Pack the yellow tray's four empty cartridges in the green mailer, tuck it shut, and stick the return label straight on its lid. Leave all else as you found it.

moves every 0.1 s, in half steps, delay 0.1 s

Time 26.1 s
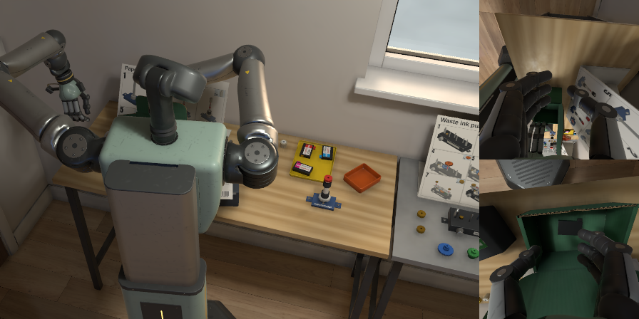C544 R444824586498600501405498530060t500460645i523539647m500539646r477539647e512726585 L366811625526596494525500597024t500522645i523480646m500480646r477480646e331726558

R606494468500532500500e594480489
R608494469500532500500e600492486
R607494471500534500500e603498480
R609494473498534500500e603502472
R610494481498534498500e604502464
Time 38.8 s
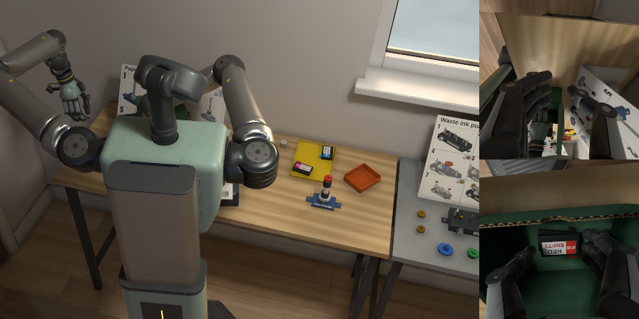C544 R433846591498600500404498527072t500454644i523544647m500544647r477544647e497734585 L366811625525596494525500597024t500522645i523480646m500480646r477480646e331726558

hold
hold
R502472498
R502444498
R502424500
R506418497e515446489
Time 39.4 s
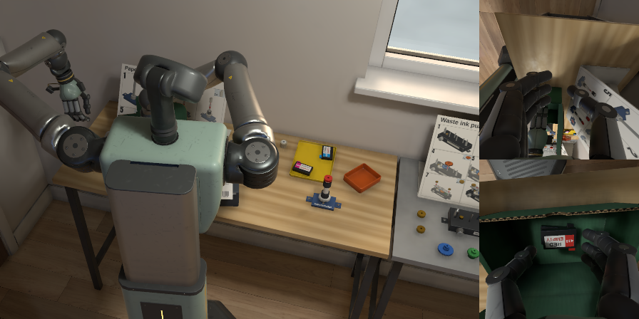C544 R434836591498600500404498526072t500454644i523544647m500544647r477544647e500728584 L366811625526596494525500597024t500522645i523480646m500480646r477480646e331726558

R529422487
R559434476500502500500
R582456468500504500500
R596474463e587476495
R600480462500504500500e590478489
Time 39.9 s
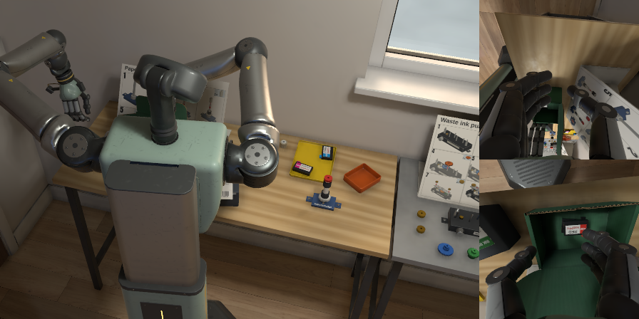C544 R450821585498600501404498528072t500454644i523544647m500544647r477544647e518717582 L366811625526596494525500597024t500522645i523480646m500480646r477480646e331726558

R600480462e592484485
R602484466498504498500e594488481
R605488472498504498500e597490474
R606492481498504500500e602496466
R608498489498504500500e603502460
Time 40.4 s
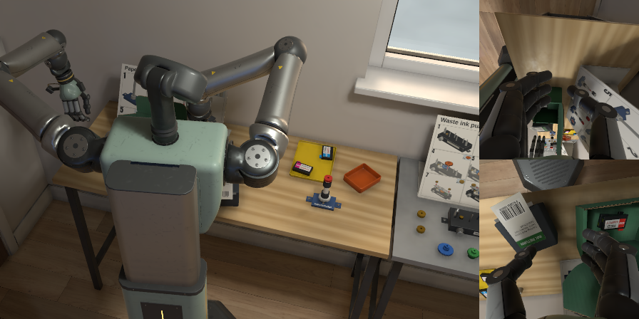C544 R478817577498600501405498532072t500454644i523544647m500544647r477544647e547713575 L366811625526596494525500597024t500522645i523480646m500480646r477480646e331726558

R609504499500504500500
R608508509500504498500
R605514517500504498500
R602520524500504500500e580526448
R599524532500504500500e565526450
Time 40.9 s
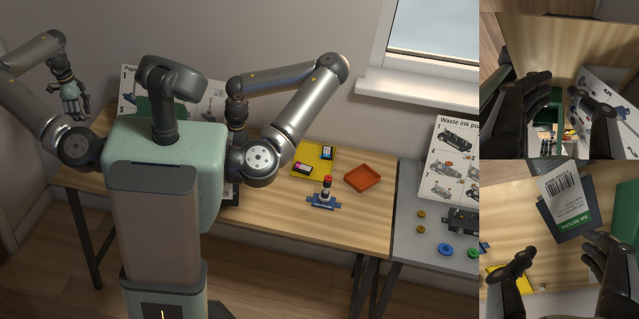C544 R508820580498600501407497535072t500454644i523544647m500544647r477544647e574718561 L366811625526596494525500597024t500522645i523480646m500480646r477480646e331726558

R599526538500504498500
R595526538500504498500
R596526540500504500500
R596526540500504500500
R596526540502504498500e527520469
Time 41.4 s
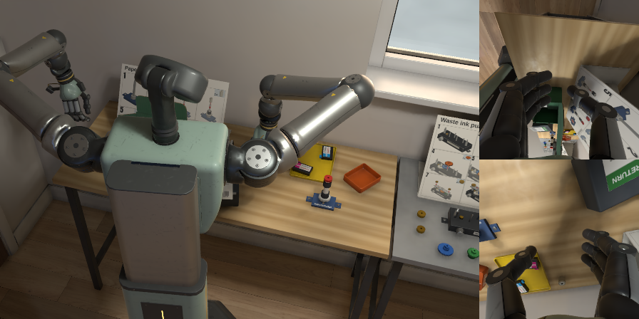C544 R535828591497600500408498539072t500454644i523544647m500544647r477544647e588727548 L366811625526596494525500597024t500522645i523480646m500480646r477480646e331726558

R594526540502504498500
R596524540e522534478
R593526538500504500500
R585524535
R566518527502504498500
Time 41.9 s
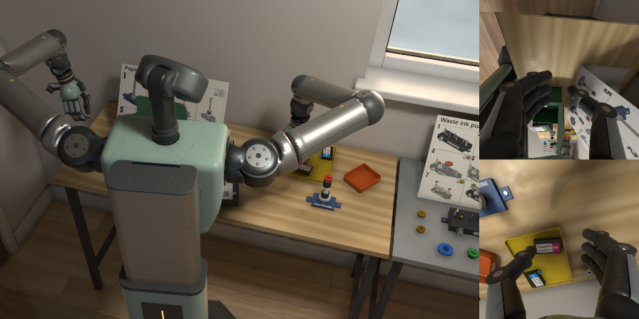C544 R559835601497600500409498542072t500454644i523544647m500544647r477544647e593733542 L366811625525597494525500597024t500522645i523480646m500480646r477480646e331726558

R543510516
R519504506
hold
R500498500
hold
R500502498
